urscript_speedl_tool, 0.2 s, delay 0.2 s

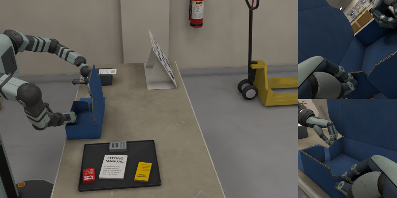R -424 915 1386, -20 67 71, 94 -7 33, 0, tips 18 37 103, 17 46 104, 7 45 104, -10 39 101. L -320 916 1547, 10 91 -41, -51 40 76, 0, tips 12 -42 103, 18 -45 105, 4 -41 105, -10 -42 102. Base. Camera 975, -1 50 86, 100 1 0

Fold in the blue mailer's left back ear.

speedl(in_tool([-0.002, 0.000, -0.001, 0.00, 0.00, 0.00]), a=5) # right
rq_move(255) # right
set_thumb([0.000, 0.000, 0.000]) # right
set_index([0.000, 0.000, 0.000]) # right
set_middle([0.000, 0.000, 0.000]) # right
set_ring([0.000, 0.000, 0.000]) # right
speedl(in_tool([-0.012, -0.137, 0.041, -0.62, -0.01, -0.10]), a=5) # left
rq_move(255) # left
set_thumb([-0.009, 0.041, 0.047]) # left
set_index([0.001, -0.026, 0.018]) # left
set_middle([-0.004, -0.014, 0.009]) # left
set_ring([0.000, 0.000, 0.000]) # left
set_base([0.000, 0.000, 0.00])
